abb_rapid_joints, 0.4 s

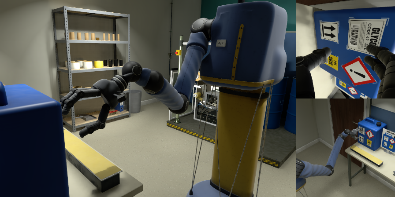R joints 38 -9 -18 82 37 -61 -18, 1102 -34 241, 84 -4 -54, 54 -2 84, 83, tips 0 -47 177, 15 59 177, -15 59 177. Torso joints 816. Base. Camera 1397 573 482, -69 -68 -25, -71 71 1
MoveAbsJ [38.0,-9.2,-17.7,82.4,36.5,-61.4,-17.9], vmax, fine, tool0;
g_MoveTo 82.9;
Set_thumb [0.0,-46.7,176.5];
Set_index [15.2,58.8,176.9];
Set_middle [-15.2,58.6,176.9];
Set_torso [815.7];
Set_base [0.0,0.0,0.0];

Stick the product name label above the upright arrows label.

MoveAbsJ [31.3,-5.1,-25.9,96.4,47.1,-62.8,-22.0], vmax, fine, tool0;
g_MoveTo 70.9;
Set_thumb [0.0,-47.5,176.5];
Set_index [15.2,45.5,178.2];
Set_middle [-15.2,45.6,178.5];
Set_base [0.0,0.1,0.0];
